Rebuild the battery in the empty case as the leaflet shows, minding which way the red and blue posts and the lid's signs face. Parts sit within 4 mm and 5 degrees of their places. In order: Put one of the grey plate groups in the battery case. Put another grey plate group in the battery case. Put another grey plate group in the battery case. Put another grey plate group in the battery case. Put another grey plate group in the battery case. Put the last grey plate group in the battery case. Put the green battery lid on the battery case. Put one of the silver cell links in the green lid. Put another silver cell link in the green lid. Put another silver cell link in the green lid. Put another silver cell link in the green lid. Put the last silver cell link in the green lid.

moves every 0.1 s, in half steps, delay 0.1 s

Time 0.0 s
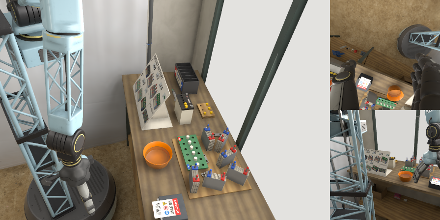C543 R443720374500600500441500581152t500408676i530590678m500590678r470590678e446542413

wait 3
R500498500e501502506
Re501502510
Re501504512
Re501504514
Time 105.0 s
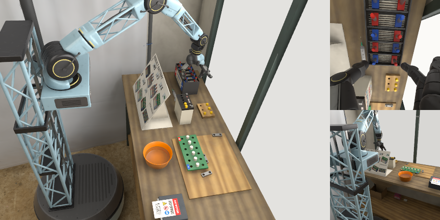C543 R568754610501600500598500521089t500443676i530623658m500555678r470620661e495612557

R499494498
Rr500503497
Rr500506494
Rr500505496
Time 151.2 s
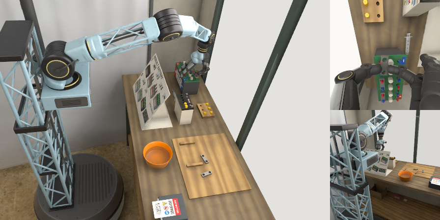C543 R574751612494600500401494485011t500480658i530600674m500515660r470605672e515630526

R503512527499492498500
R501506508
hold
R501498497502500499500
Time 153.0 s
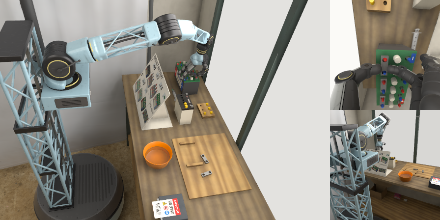C543 R574758617494600499402494479011t500480658i530600674m500515660r470605672e515640534

Rt500501499m500499499r500501500
Rt500499500m500501500r500498501
hold
Rt500498500m500501500r500498501
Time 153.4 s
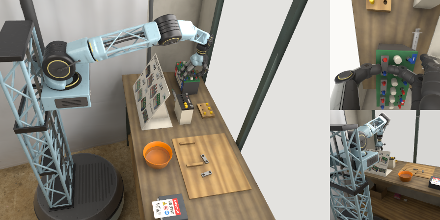C543 R574759617495600499402495479012t500480658i530600674m500515660r470606672e515640535

Rt500497500i500510494m500504500r500508495
Rt500499500i500516490m500503500r500514490
Ri500516489r500512491
Ri500514490
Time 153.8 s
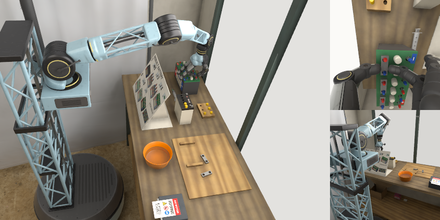C543 R574759617495600499402495479017t500478658i530612667m500519660r470613667e515640535

Ri500510492r500505496
Rr500506495
Ri500502498
Ri500504496r500505496
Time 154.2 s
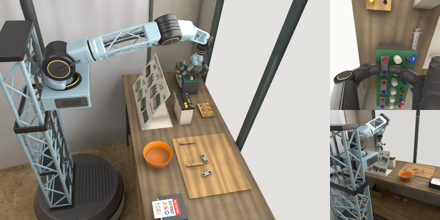C543 R574759617495600499402495479017t500479658i530621660m500519660r470615665e515640535

Rr500505496
R499490498500502500500r500505496
R500480494500504500500t500499500m500501500r500505496
R500470477500512500500r500505496
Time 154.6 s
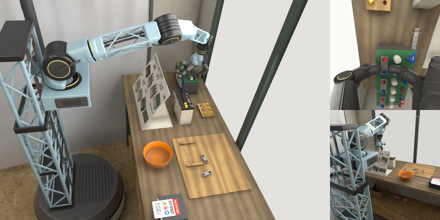C543 R574758617495600499402495480017t500479658i530621660m500519660r470618663e515639534

R501470453500524500500r500505496
R503476421497542499500r500504496e500448443
R503484398497556499500r500503497e497442429
R504488382497564499500e491436425
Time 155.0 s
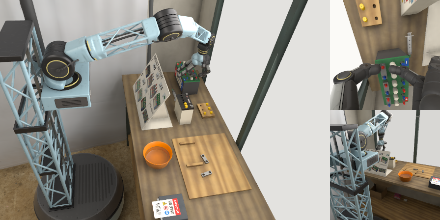C543 R575753605496600499400496503018t500478658i530621660m500520661r470623659e515631527

R504488376497566499500e488436426
R504490374497568499500
R504490374497568499500
R504490374499568498500
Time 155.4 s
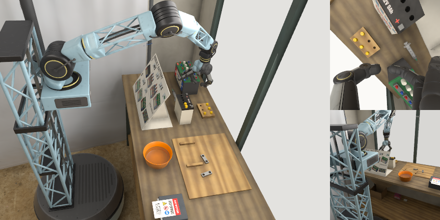C543 R576750579497600500414498550018t500478658i530621660m500520661r470624657e512617512

R504490376499568498500
R504492374499568498500
R504494376498568501500
R504496374500568500500
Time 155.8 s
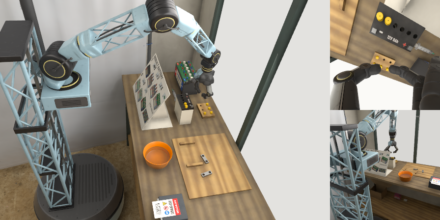C543 R576749553500600501449499586018t500478658i530621660m500520661r470624657e507606500

R504500376500568500500
R504510376499568498500
R504522380499566498500
R504536382500564500500
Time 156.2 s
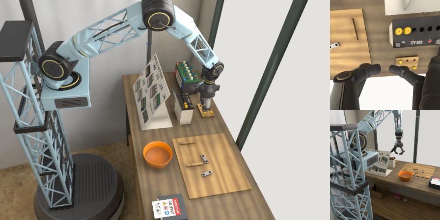C543 R577750526501600501497499600018t500478658i530621660m500520661r470624657e503599491

R503546385502562499500
R503552385502560499500
R502554387501560497500
R504554387499562498500
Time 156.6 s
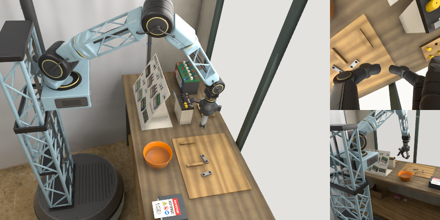C543 R578760502502600502542497591018t500478658i530621660m500520661r470624657e504602483

R504554389502562499500
R503554391502560499500
R504552393502556499500
R501548411502548499500
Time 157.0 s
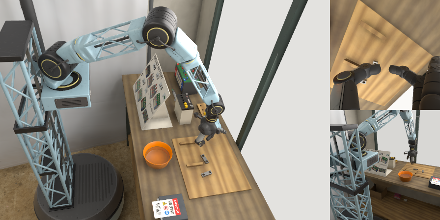C543 R579771478503600502578496563018t500478658i530621660m500520661r470624657e506609475

R501542430501538497500
R500532458499522498500
R499520479499510498500
R501510496500504500500
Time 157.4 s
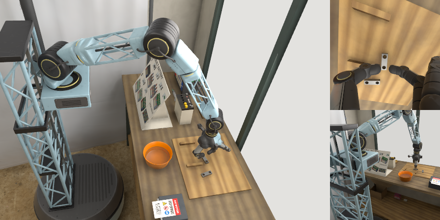C543 R579779465504600503590495543018t500478658i530621660m500520661r470624657e508616468

hold
hold
hold
hold
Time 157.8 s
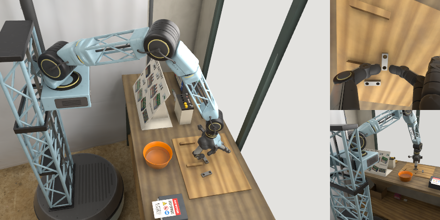C543 R579780465504600503591495542018t500478658i530621660m500520661r470624657e509617468

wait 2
R502506499
R501514497
R501524497
R501528497
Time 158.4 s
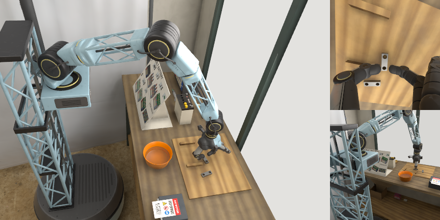C543 R579781465504600502591495542018t500478658i530621660m500520661r470624657e509618468

R502526499
R502518499
hold
hold
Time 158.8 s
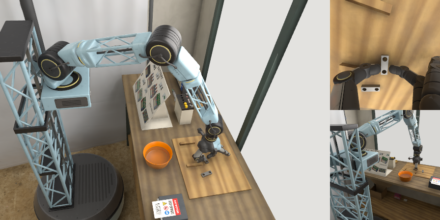C543 R580786465504600503591495542018t500478658i530621660m500520661r470624657e511622467

Rt500502500i500503497m500498500
Rt500505500m500494500
R500502500
Rt500504500i500504496
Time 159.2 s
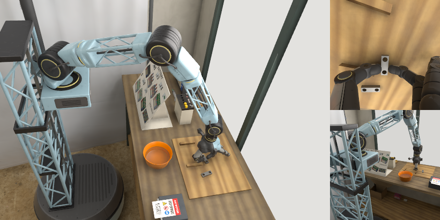C543 R580787465504600502591495542013t500480658i530620661m500516661r470624657e511623467

Rt500500499m500498499
Rt500501498i500502498m500495497r500496504
Rt500502498i500498502m500494497r500493506
Rt500501499i500496503m500496498r500493506
Rm500497498r500493505
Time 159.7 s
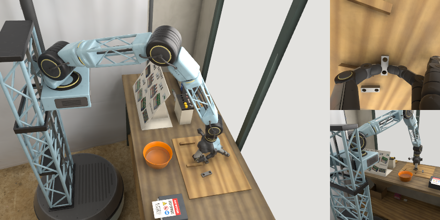C543 R580787465504600502591495542011t500480658i530618663m500515660r470622660e511623467

Rr500494504
Ri500497502r500495504
R500498500i500497502m500497499r500495503
R500486500i500497502
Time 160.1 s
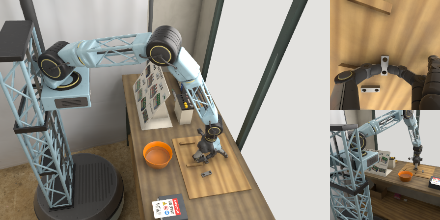C543 R580787465504600502591495542012t500480658i530615665m500515660r470614666e511623467

R499468504i500497502r500498501
R496446520
R493428542500502500500
R488424572e478432546
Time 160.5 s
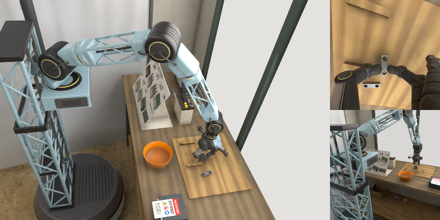C543 R580781466505600503591495542011t500480658i530611667m500515660r470610668e509618469

R485426592500504500500e478434560
R483432605t500503499i500498501m500496498r500498501e478438571
R483434611498504501500i500496502m500496498r500497502e477442575
R483438611499504503500t500503499i500495503m500496498r500495503e476448574
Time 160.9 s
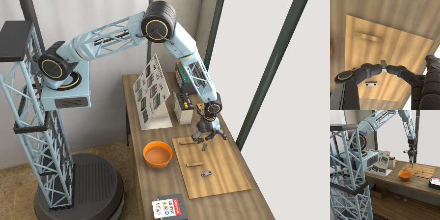C543 R577765484506600502592494539008t500481657i530610668m500513659r470610668e504603481

R483438611501504502500t500500501i500516488m500501501r500516488e474452572
R482440610501504502500
R483442611500504500500t500501500i500511492m500499500r500511492
R480454616500504500500t500502500i500505496m500501501r500505496
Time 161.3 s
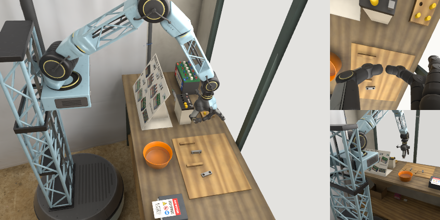C543 R573752507505600502593495537005t500483657i530620661m500512659r470620661e498593496

R484470601
R491486556m500502501
R500498513501500502500
R502500495
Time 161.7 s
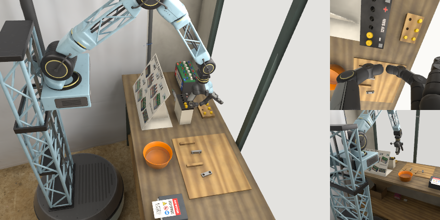C543 R570745527506600501594494535004t500484657i530625657m500512660r470625657e494588509

hold
hold
R500506487500490500500t500498500m500502500
R501516472500478500500t500494500m500506500
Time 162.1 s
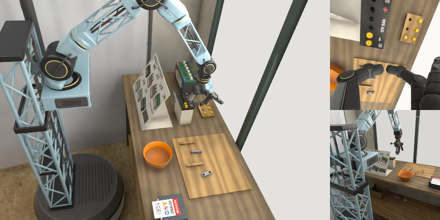C543 R570745527505600502594495535005t500485657i530625657m500513660r470625657e494588508

R500532449500462500500t500493500m500507500
R499544429499446503500
R499552411501432502500
R501556404500424500500
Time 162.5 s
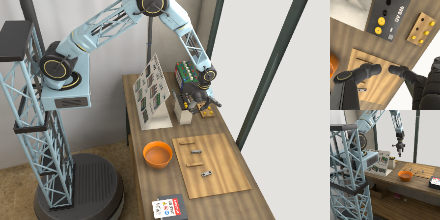C543 R570751517503600502581496558017t500479657i530625657m500519660r470625657e498592499

R500558401502422499500
R501560403502422499500t500500501
R500560401502424499500
R499558405502428499500
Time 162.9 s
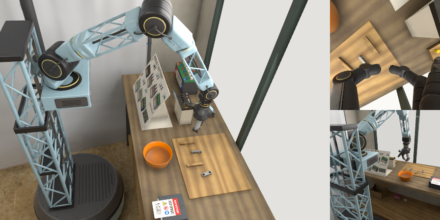C543 R570764497501600504537496593019t500478657i530625657m500520660r470625657e502602476

R501552422502438499500
R501546441502452499500
R500534462499470498500
R499522479499484498500
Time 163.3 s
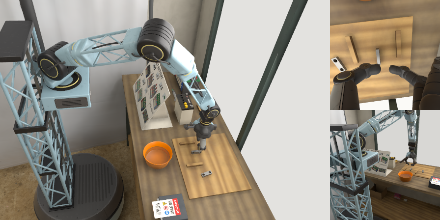C543 R570775480499600505492494599019t500478658i530625657m500520660r470625657e503614456

R500510494
hold
hold
hold
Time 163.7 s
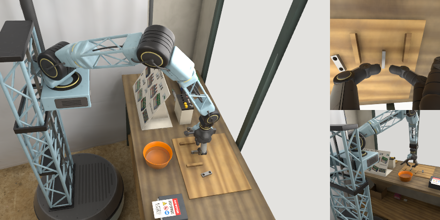C543 R570778477499600505484495599019t500478658i530625657m500520660r470625657e504617454

hold
hold
hold
R497506499
R497514497
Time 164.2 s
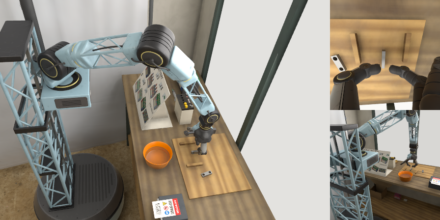C543 R570778477499600505485495599019t500478658i530625657m500520660r470625657e504617454

R494522496500498500500
R494526496
R495526498
R499524498
